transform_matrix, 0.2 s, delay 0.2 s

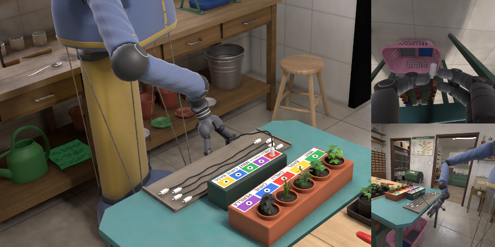R 588 -205 709, 47 -2 -88, 27 96 12, 14, tips 0 -18 159, 15 18 160, -15 18 160. Base. Camera 1501 -1843 1878, -49 73 -47, 85 52 -7
matrix: -0.839 0.267 0.474 0.588 0.292 0.956 -0.022 -0.205 -0.459 0.120 -0.880 0.709; gripper: 0.014; thumb: 0.000 -0.018 0.159; index: 0.015 0.018 0.160; middle: -0.015 0.018 0.160
base: 0.000 0.000 0.000

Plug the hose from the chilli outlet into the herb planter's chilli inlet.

matrix: -0.839 0.267 0.474 0.588 0.291 0.956 -0.022 -0.205 -0.459 0.120 -0.880 0.709; gripper: 0.003; thumb: 0.000 -0.014 0.158; index: 0.015 0.010 0.160; middle: -0.015 0.010 0.160
